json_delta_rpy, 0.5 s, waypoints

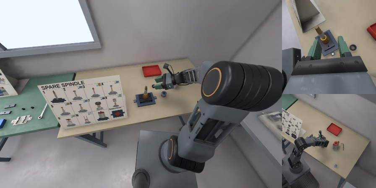R 442 106 166, 9 86 -51, 99 -10 0, 49. Base. Head 5 54. Camera 13 173 633, 58 5 -81, 9 -100 0

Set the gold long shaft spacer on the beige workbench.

{"arm": {"position": {"x": -24.3, "y": 65.8, "z": -2.7}, "rotation": {"roll": 0.3, "pitch": 0.0, "yaw": 6.6}, "grip": 0.48}, "head": {"pan": -0.7, "tilt": -0.5}}
